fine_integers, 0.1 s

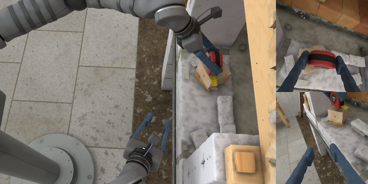R 616 28 1104, 35 79 -50, 91 -41 0, 42. L 802 218 1148, 64 -20 -74, -5 -97 23, 68. Camera 547 -218 1934, 1 39 -92, 100 -1 0
61570,2791,110387,-19532,-12622,-11331,4165,80180,21793,114819,27295,490,10066,6814

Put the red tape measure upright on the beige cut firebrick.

61394,2678,110409,-19507,-12646,-11290,4165,81872,22822,114712,27388,1318,10346,5876
